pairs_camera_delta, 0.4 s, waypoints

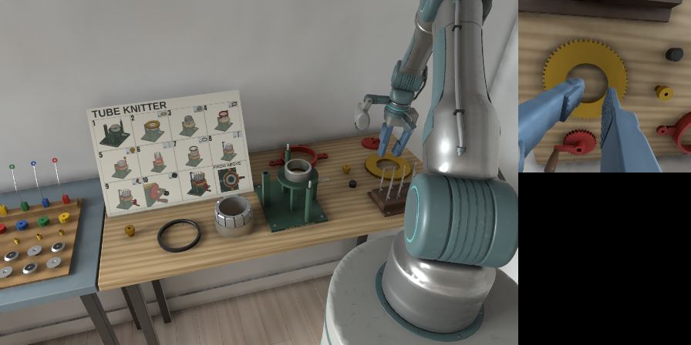R 386 -64 1178, -7 80 59, -100 -6 -4, 28. Base. Camera 727, -3 -80 -60

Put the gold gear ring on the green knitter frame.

position x=+6 y=+31 z=+31 | base forward=+0 left=+1 turn_left=+0.0
